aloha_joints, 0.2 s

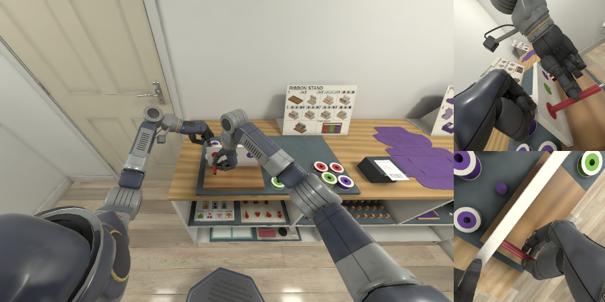R joints -16 69 -51 53 55 -100 132, 497 165 135, -18 69 -70, 19 -68 -71, 7, tips 14 38 124, 23 61 125, 6 61 124, -10 43 56, -22 42 51. L joints 44 52 -36 70 91 -89 -65, 557 214 185, 16 -41 -90, -30 84 -44, 0, tips 21 -44 80, 17 -49 125, 6 -44 74, -10 -40 66, -22 -39 60. Torso joints 585. Base. Head 14 45. Camera 109 21 629, 68 17 -71, 25 -97 0
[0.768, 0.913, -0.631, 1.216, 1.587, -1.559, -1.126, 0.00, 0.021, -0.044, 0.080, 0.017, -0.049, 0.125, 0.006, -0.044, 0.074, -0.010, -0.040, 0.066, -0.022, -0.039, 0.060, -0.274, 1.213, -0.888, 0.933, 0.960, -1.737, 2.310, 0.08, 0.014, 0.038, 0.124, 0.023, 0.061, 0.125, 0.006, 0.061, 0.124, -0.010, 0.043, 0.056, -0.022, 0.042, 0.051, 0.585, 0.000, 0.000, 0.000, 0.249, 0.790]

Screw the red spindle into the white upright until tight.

[0.763, 0.903, -0.644, 1.198, 1.566, -1.556, -1.142, 0.00, 0.021, -0.044, 0.081, 0.018, -0.041, 0.122, 0.006, -0.043, 0.074, -0.010, -0.040, 0.066, -0.022, -0.039, 0.060, -0.220, 1.155, -0.833, 0.968, 0.998, -1.674, 2.260, 0.00, 0.016, 0.056, 0.117, 0.022, 0.052, 0.122, 0.005, 0.051, 0.120, -0.010, 0.043, 0.056, -0.021, 0.041, 0.052, 0.584, 0.000, 0.000, 0.000, 0.248, 0.790]
